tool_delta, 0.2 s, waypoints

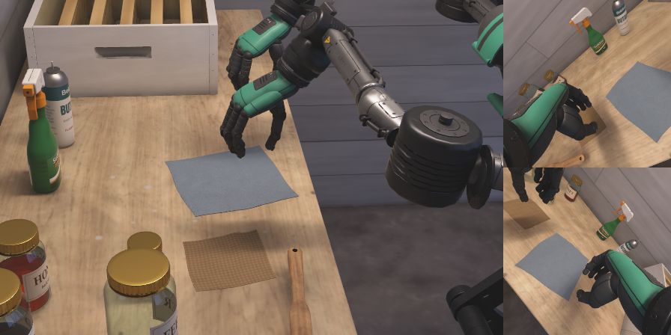R 28 637 1340, 1 100 0, -90 1 -43, 33, tips 15 22 124, 21 69 125, 4 70 125, -12 71 122, -28 73 109. L 19 626 1112, 1 100 1, 100 -1 8, 32, tips 15 -22 124, 21 -69 125, 4 -70 125, -12 -71 122, -27 -73 109. Camera 1664, 1 52 86, 100 -2 0

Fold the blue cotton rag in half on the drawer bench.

R479557543501500485499t500502500i500500500m500500500r500501500l500500500 L548496546501499498499t500499500i500500500m500500500r500499500l500500500
